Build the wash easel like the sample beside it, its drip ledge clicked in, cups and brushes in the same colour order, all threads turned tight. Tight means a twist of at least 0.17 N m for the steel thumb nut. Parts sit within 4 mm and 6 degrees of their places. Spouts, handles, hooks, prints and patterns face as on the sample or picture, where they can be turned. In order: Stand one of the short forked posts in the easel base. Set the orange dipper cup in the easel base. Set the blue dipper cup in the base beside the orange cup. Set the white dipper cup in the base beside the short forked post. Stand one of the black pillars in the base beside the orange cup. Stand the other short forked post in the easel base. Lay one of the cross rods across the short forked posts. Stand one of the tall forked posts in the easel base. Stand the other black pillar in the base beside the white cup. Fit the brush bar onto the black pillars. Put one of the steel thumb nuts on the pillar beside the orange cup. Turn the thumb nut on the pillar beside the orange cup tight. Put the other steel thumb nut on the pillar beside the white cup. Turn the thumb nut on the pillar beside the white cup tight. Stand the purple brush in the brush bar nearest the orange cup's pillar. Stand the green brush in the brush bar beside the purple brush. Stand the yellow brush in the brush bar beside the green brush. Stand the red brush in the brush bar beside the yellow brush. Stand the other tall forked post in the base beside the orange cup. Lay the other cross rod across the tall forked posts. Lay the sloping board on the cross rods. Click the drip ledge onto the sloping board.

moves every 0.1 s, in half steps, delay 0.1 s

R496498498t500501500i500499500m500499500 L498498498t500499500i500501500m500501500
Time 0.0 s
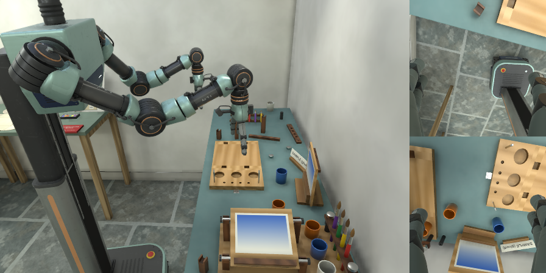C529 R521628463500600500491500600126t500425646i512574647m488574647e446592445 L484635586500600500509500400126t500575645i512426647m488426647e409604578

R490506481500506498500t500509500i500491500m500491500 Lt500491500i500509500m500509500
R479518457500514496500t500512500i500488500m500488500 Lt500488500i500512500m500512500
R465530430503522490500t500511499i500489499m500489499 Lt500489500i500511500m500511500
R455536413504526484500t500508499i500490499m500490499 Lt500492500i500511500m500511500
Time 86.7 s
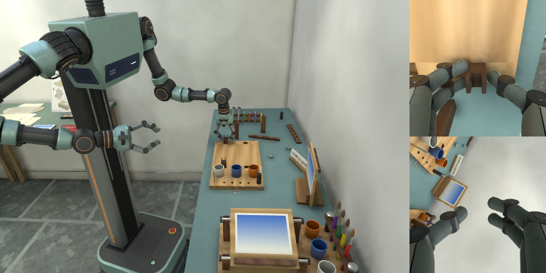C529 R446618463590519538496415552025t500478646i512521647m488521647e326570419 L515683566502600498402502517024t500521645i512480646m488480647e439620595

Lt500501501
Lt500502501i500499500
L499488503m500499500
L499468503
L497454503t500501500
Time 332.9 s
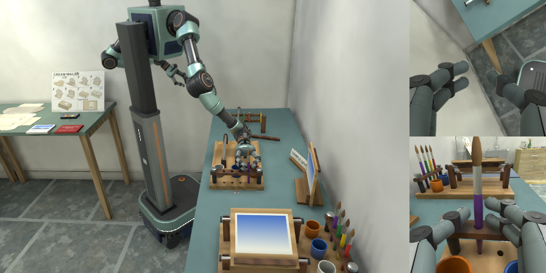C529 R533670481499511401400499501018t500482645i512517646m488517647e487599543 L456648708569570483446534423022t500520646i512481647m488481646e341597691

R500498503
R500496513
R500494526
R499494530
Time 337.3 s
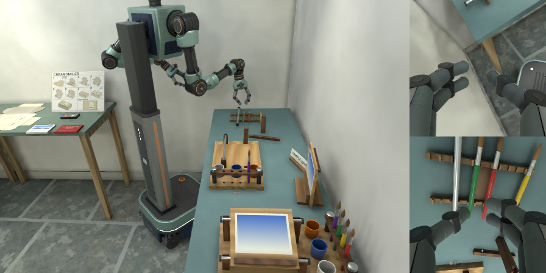C529 R550669651514598490599486501020t500481645i512518646m488518647e479622608 L456648708569570483446534423022t500520646i512481647m488481646e341597691

R506568515517530496500
R504540501
R501514498503504500500
hold
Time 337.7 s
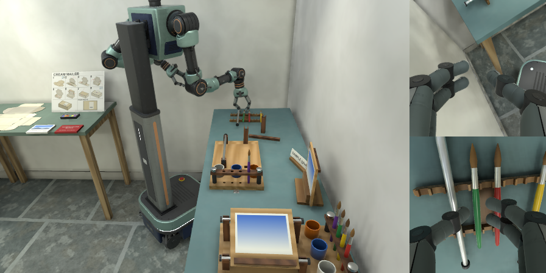C529 R551681654515599496597485482020t500481645i512518646m488518647e479622607 L456648708569570483446534423022t500520646i512481647m488481646e341597691

hold
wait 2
R499500494
hold
hold
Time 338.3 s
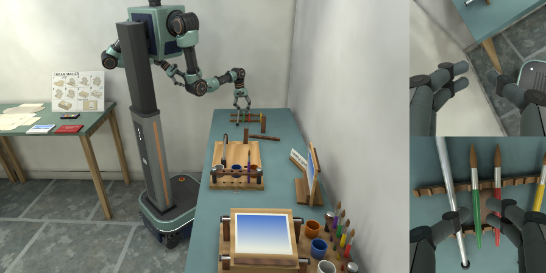C529 R551681654515599496597485482020t500481645i512518646m488518647e480622607 L456648708569570483446534423022t500520646i512481647m488481646e341597691

hold
R497514495
R496530492
R499538492
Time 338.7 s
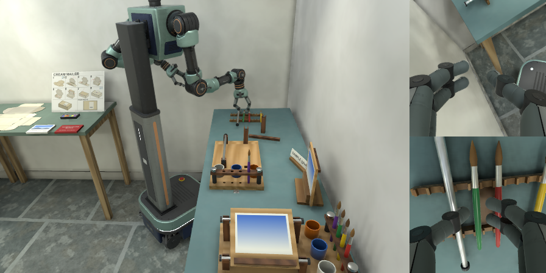C529 R550683653515599496597485482020t500481645i512518646m488518647e480622606 L456648708569570483446534423022t500520646i512481647m488481646e341597691

R504534495
R504522498
hold
R498500499
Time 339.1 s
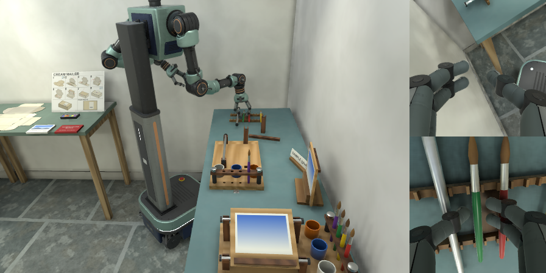C529 R551689653515599496597485482020t500481645i512518646m488518647e481622606 L456648708569570483446534423022t500520646i512481647m488481646e341597691

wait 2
Rt500499501
Rt500504501i500495500m500495500
hold
Rt500505500i500495500m500495500
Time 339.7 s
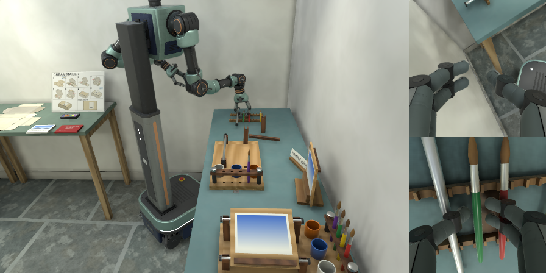C529 R551689653515599496597485482016t500483646i512516647m488516647e480622606 L456648708569570483446534423022t500520646i512481647m488481646e341597691

Rt500506500i500495500m500494500
Rt500506500i500495500m500494500
Rt500502499i500499500m500499499
Rt500509495i500494497m500493496
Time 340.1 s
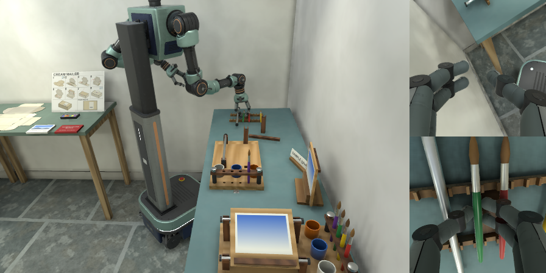C529 R551689653515599496597485482008t500487647i512512647m488512648e480622606 L456648708569570483446534423022t500520646i512481647m488481646e341597691

Rt500517491i500488494m500487494
Rt500521488i500484492m500483492
Rt500520490
hold
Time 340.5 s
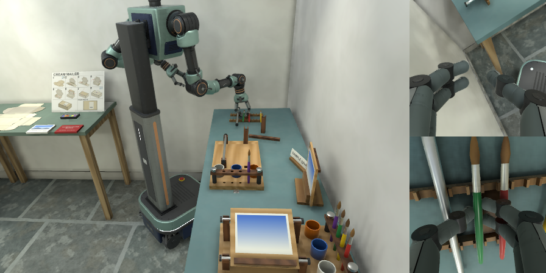C529 R551689653515599496597485482005t500489645i512511646m488512646e480622606 L456648708569570483446534423022t500520646i512481647m488481646e341597691

Ri500484493
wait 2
R499472492496490499500
R498446477492478501500
R493430452485468503500
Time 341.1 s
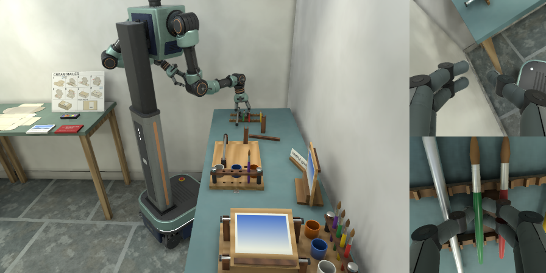C529 R551687652515599496598484485005t500489645i512511646m488512646e480622606 L456648708569570483446534423022t500520646i512481647m488481646e341597691

R486426426478460505500
R484428412474454507500
R484428409472450508500
R486428410468448510500
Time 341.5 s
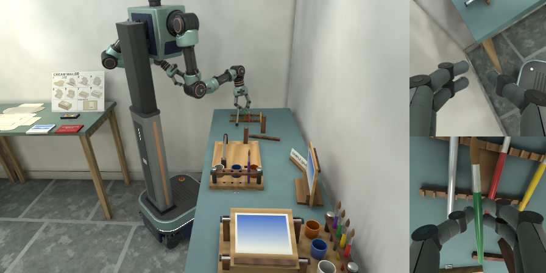C529 R549674642515598488599486509005t500489645i512511646m488512646e478623598 L456648708569570483446534423022t500520646i512481647m488481646e341597691

R486428410468448510500
R484430412472446503500
R484432409475440495500
R481436407474438494500
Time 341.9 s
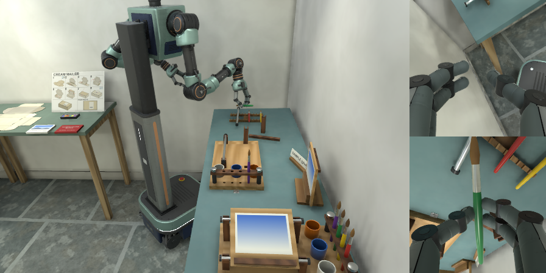C529 R546658621518595473587498550005t500489645i512511646m488512646e478622586 L456648708569570483446534423022t500520646i512481647m488481646e341597691

R483444408471440497500
R482454405466442503500
R485468405464446509500
R485480405460450517500
